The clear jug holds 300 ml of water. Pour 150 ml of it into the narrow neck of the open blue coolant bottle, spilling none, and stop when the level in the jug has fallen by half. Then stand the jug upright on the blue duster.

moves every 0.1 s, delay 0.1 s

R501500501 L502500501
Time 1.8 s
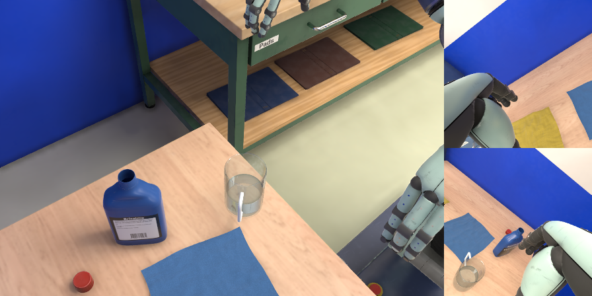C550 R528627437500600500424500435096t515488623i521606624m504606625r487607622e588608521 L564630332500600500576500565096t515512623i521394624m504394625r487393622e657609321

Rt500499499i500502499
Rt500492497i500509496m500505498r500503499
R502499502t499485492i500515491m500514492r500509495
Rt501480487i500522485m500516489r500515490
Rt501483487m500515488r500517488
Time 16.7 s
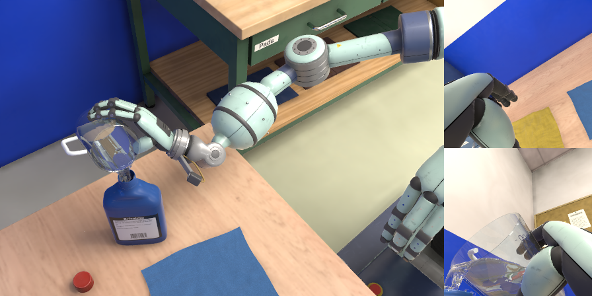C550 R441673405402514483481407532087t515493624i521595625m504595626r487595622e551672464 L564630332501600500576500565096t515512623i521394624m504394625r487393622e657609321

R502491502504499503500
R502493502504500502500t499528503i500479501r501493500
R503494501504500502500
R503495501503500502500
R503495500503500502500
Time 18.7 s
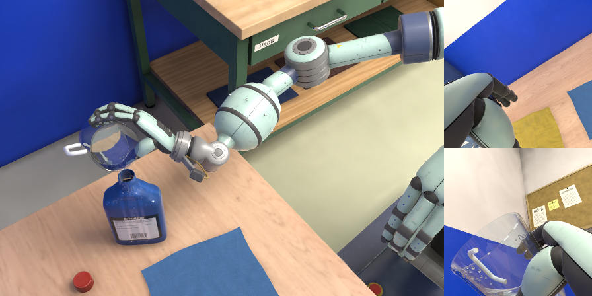C550 R442677403405523478469419549086t516495625i521595625m504596626r487596621e551673464 L564630332501600500576500565096t515512623i521394624m504394625r487393622e657609321

hold
R502498502
hold
hold
hold
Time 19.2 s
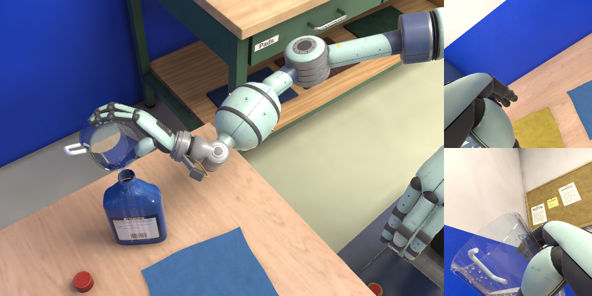C550 R442677403405523478469419550086t516495625i521595625m504596626r487596621e551673464 L564630332501600500576500565096t515512623i521394624m504394625r487393622e657609321

R502499502
hold
R502498502
hold
hold
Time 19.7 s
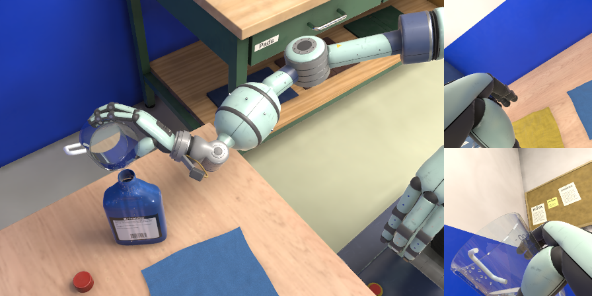C550 R442677404405523478469419550086t516495625i521595625m504596626r487596621e551673464 L564630332501600500576500565096t515512623i521394624m504394625r487393622e657609321

R500493507498500499500
R499489514496500498500
R504483525492501495500
R515481530488500492500e500491527
R531485529485500491500e503491536
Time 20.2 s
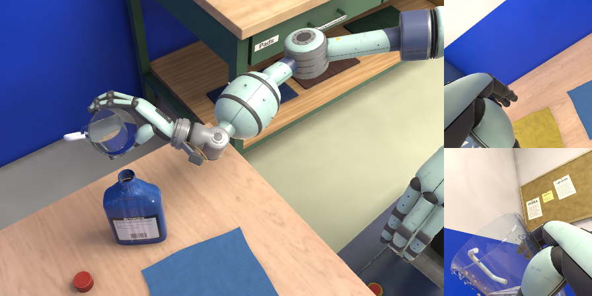C550 R443672412407527476464427558086t516495625i521595625m504596626r487596621e551670474 L564630332501600500576500565096t515512623i521394624m504394625r487393622e657609321

R544492521485500491500
R551502507486500491500
R552506496487500492500
R551512485488500492500e504522495
R548515477489500493500e504532484
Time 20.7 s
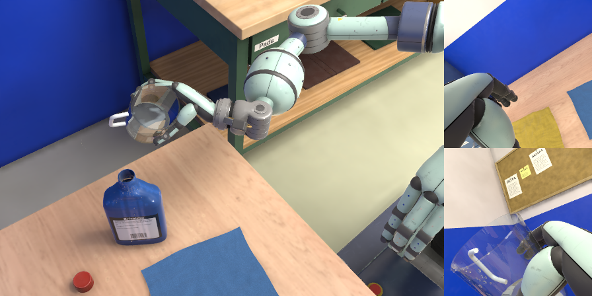C550 R468673414411533468454450574086t515495625i521595625m504596626r487596621e555671488 L564630332501600500576500565096t515512623i521394624m504394625r487393622e657609321

R543518470489500493500e503537471
R538519465490500494500e505541462
R533521461490500494500e509547454
R529522460490500494500e515549449
R525523458491500494500e520548444
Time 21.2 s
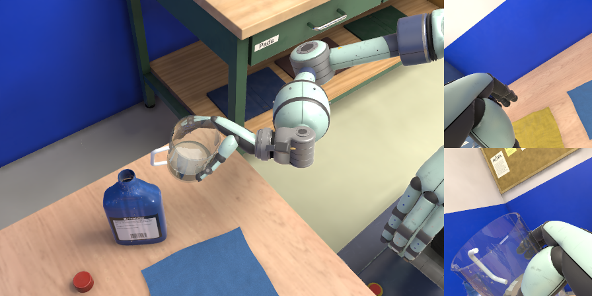C550 R488685393416538461449472581086t515495625i521595625m504596626r487596621e559692473 L564630332501600500576500565096t515512623i521394624m504394625r487393622e657609321

R521524458491500495500e525544442
R518527457491500495500e530540441
R515528457491500495500e529529445
R512530458492500495500
R510532460491500495500
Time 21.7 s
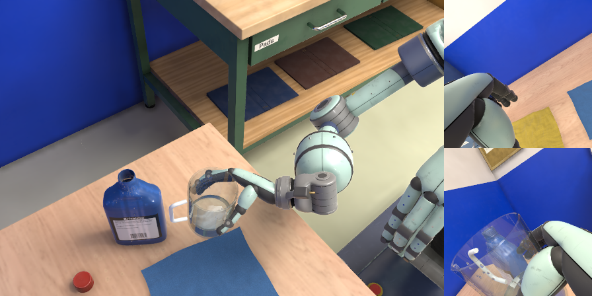C550 R495699373420539455448488584086t515495625i521595625m504596626r487596621e573710447 L564630332501600500576500565096t515512623i521394624m504394625r487393622e657609321

R508534464492500496500
R506536468493500496500
R504534476495500497500
R502530485
R501523493e504497488
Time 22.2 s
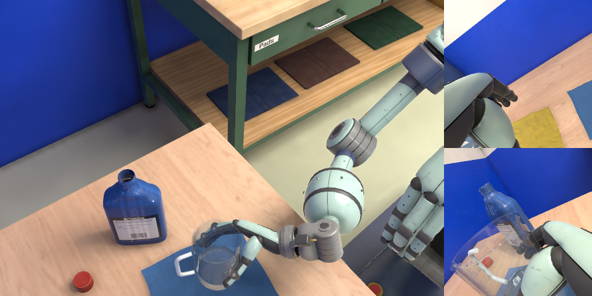C550 R497717357422539452448500585086t515495625i521595625m504596626r487596621e580712434 L564630332501600500576500565096t515512623i521394624m504394625r487393622e657609321

R501516498
R501509500
R502505501
R501501501
hold
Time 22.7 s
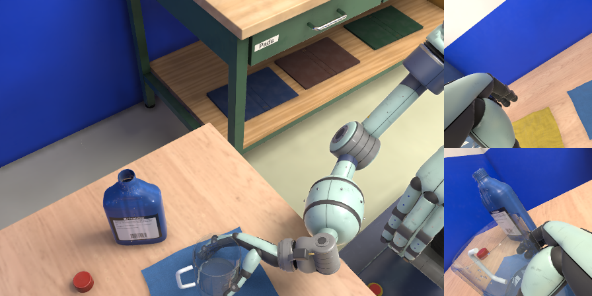C550 R497723356422539451447500585086t515495625i521595625m504596626r487596621e581713434 L564630332501600500576500565096t515512623i521394624m504394625r487393622e657609321

hold
hold
hold
hold
hold
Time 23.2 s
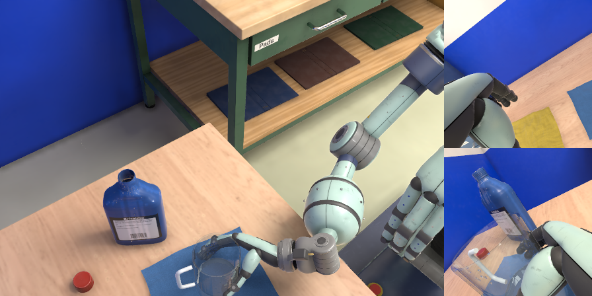C550 R497723356422539451447500585086t515495625i521595625m504596626r487596621e581713434 L564630332501600500576500565096t515512623i521394624m504394625r487393622e657609321

R501498500
hold
hold
hold
hold
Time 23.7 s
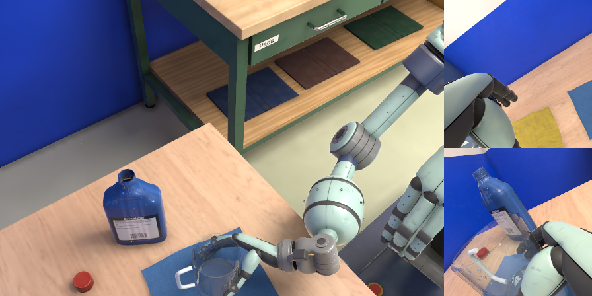C550 R497723356422539451447500585086t515495625i521595625m504596626r487596621e581712434 L564630332501600500576500565096t515512623i521394624m504394625r487393622e657609321

R502500501
R502502501
R501503502
R501498501
hold
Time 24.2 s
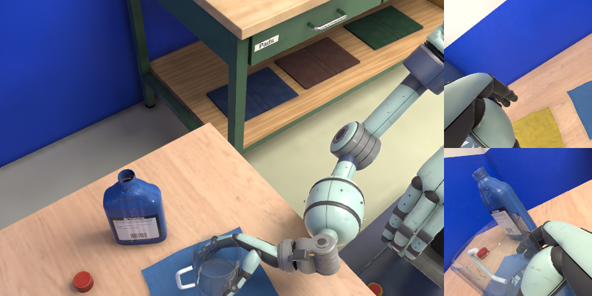C550 R497723356422539451447500585085t516495625i521595625m504596625r487596621e581713434 L564630332501600500576500565096t515512623i521394624m504394625r487393622e657609321

hold
hold
hold
hold
Rt501520502i499487501m500492500r500497500
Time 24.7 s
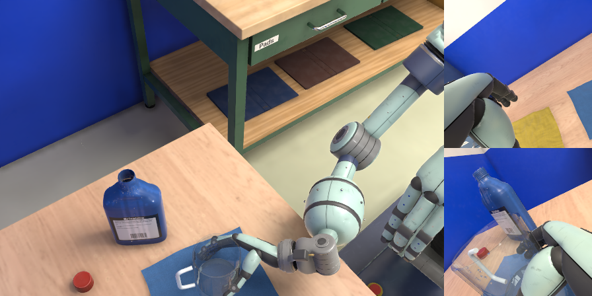C550 R497723356422539451447500585085t516495625i521595625m504596625r487596621e581713434 L564630332501600500576500565096t515512623i521394624m504394625r487393622e657609321

Rt500503501i500498501m500499500r500499500
Rt500499500i500500501m500501500r500501500
Ri501500500
Rt500501500i500499500m500501500r500501500
Ri500499500r500501500
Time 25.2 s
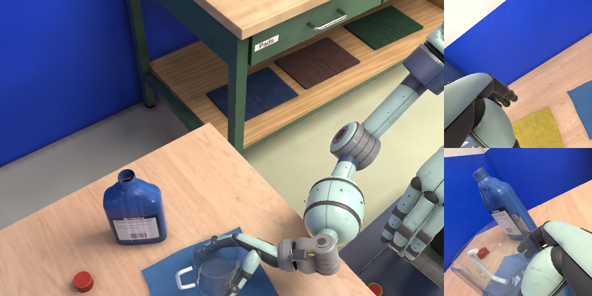C550 R497723356422539451447500585092t515491624i521598625m504598625r487598621e581713434 L564630332501600500576500565096t515512623i521394624m504394625r487393622e657609321

Rt501499500i500502500m500504500r500504500
Rt500494498i500506500m500508500r500506500
Rt500489496i500512497m500511498r500510498
Rt500486493i500515494m500511496r500512496
Rt500488493i500515492m500511494r500512495
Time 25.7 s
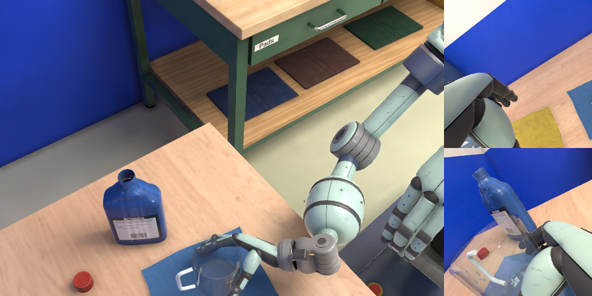C550 R497723356422539451447500585096t515481620i521609623m504609624r487609620e581713434 L564630332501600500576500565096t515512623i521394624m504394625r487393622e657609321

Rt501490493i500514491m500511493r500512493
Rt499495496i500509493
Rt500499499i500504496r500505497
hold
Ri500500499
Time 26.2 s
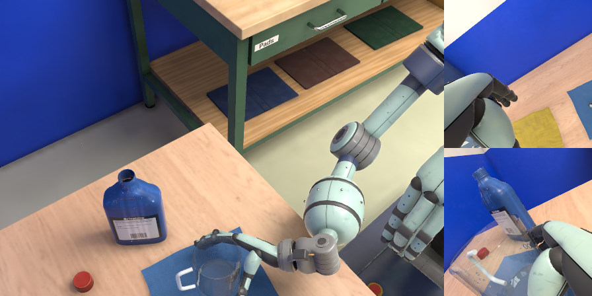C550 R497723356422539451447500585096t515473614i521621615m504620617r487621613e581713434 L564630332501600500576500565096t515512623i521394624m504394625r487393622e657609321

R502499502
R506498504
R511495508
R517490511
R521485514
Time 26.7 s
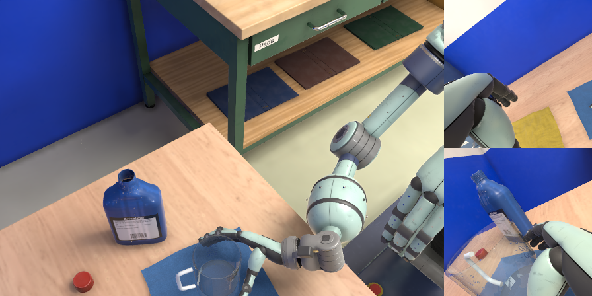C550 R501722359422539451447500585096t516473615i521620615m504620617r487621613e582715437 L564630332501600500576500565096t515512623i521394624m504394625r487393622e657609321

R524479516
R524473516e500503509
R523470513e503503503
R519473511e508505497
R514479508e507504494
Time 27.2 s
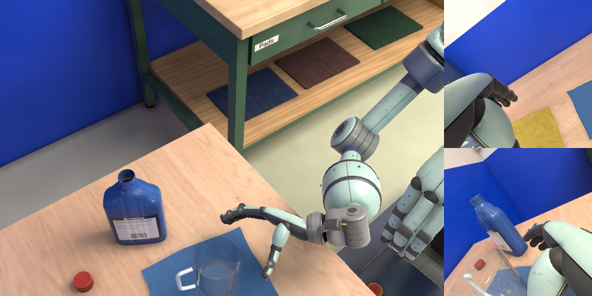C550 R512709366422539451447500585096t516473615i521620615m504620617r487621613e584719442 L564630332501600500576500565096t515512623i521394624m504394625r487393622e657608321

R508487505
R503494502
hold
hold
hold
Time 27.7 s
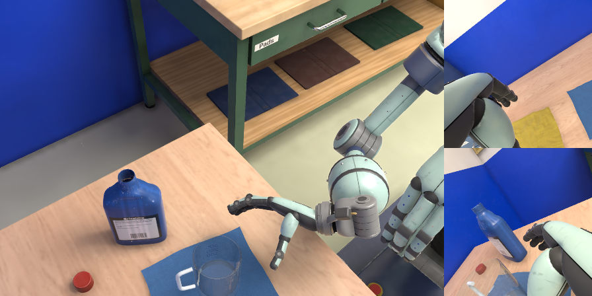C550 R514706367422539452447500585096t516473615i521620615m504620617r487621613e585719442 L564630332501600500576500565096t515512623i521394624m504394625r487393622e657609321

hold
hold
hold
hold
hold
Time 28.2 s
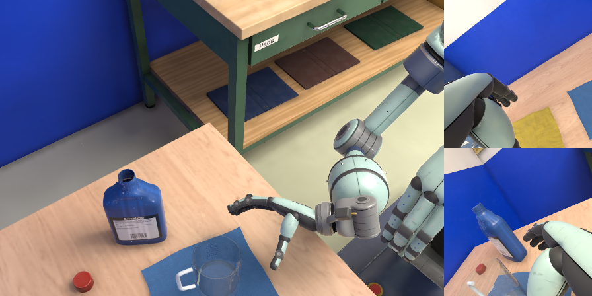C550 R514706367422539452447500585096t516473615i521620615m504620617r487621613e585719442 L564630332501600500576500565096t515512623i521394624m504394625r487393622e657609321

hold
hold
hold
hold
hold
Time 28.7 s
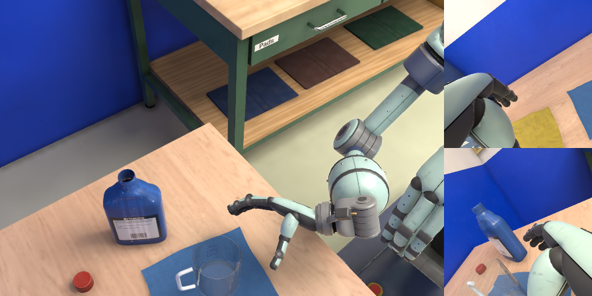C550 R514706367422539452447500585096t516473615i521620615m504620617r487621613e585719442 L564630332501600500576500565096t515512623i521394624m504394625r487393622e657609321

hold
hold
hold
hold
hold
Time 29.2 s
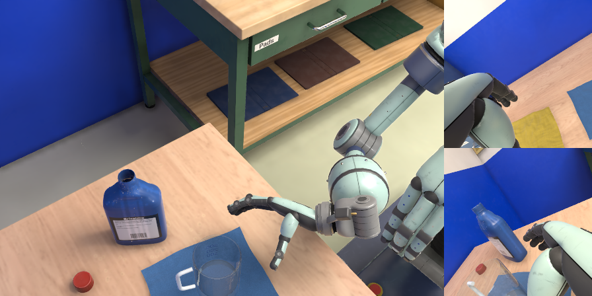C550 R514706367422539452447500585096t516473615i521620615m504620617r487621613e585719442 L564630332501600500576500565096t515512623i521394624m504394625r487393622e657609321

hold
hold
hold
hold
hold
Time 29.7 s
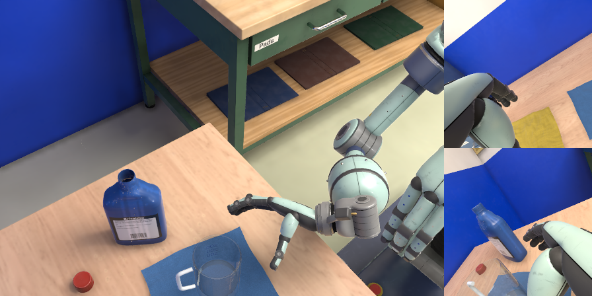C550 R514706367422539452447500585096t516473615i521620615m504620617r487621613e585719442 L564630332501600500576500565096t515512623i521394624m504394625r487393622e657609321

done
